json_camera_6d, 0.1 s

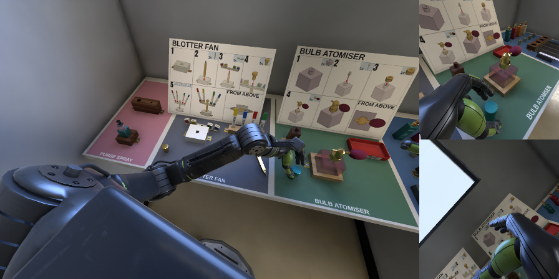R 381 -17 303, -56 -63 54, 83 -48 28, 96, tips 15 -12 123, 21 106 124, 4 106 125, -13 107 122, -28 104 102. L 275 91 552, 48 79 38, -64 61 -47, 47, tips 15 -16 124, 24 -77 126, 6 -78 125, -10 -40 66, -21 -39 59. Base. Camera 557, 0 -62 -79
{"right": {"position": [0.381, -0.017, 0.303], "rotation": [-0.083, -0.607, -0.790, 0.827, -0.484, 0.285], "gripper": 0.096, "thumb": [0.015, -0.012, 0.123], "index": [0.021, 0.106, 0.124], "middle": [0.004, 0.106, 0.125], "ring": [-0.013, 0.107, 0.122], "little": [-0.028, 0.104, 0.102]}, "left": {"position": [0.275, 0.091, 0.552], "rotation": [0.605, 0.018, -0.796, -0.636, 0.612, -0.470], "gripper": 0.047, "thumb": [0.015, -0.016, 0.124], "index": [0.024, -0.077, 0.126], "middle": [0.006, -0.078, 0.125], "ring": [-0.010, -0.040, 0.066], "little": [-0.021, -0.039, 0.059]}, "base": [0.000, 0.000, 0.000]}

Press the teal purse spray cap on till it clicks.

{"right": {"position": [0.381, -0.017, 0.303], "rotation": [-0.084, -0.607, -0.790, 0.827, -0.485, 0.285], "gripper": 0.096, "thumb": [0.015, -0.012, 0.123], "index": [0.021, 0.106, 0.124], "middle": [0.004, 0.106, 0.125], "ring": [-0.013, 0.107, 0.122], "little": [-0.028, 0.104, 0.102]}, "left": {"position": [0.283, 0.096, 0.569], "rotation": [0.606, 0.023, -0.795, -0.636, 0.614, -0.467], "gripper": 0.047, "thumb": [0.015, -0.015, 0.124], "index": [0.024, -0.077, 0.126], "middle": [0.006, -0.078, 0.125], "ring": [-0.010, -0.040, 0.066], "little": [-0.021, -0.040, 0.059]}, "base": [0.000, 0.000, 0.000]}
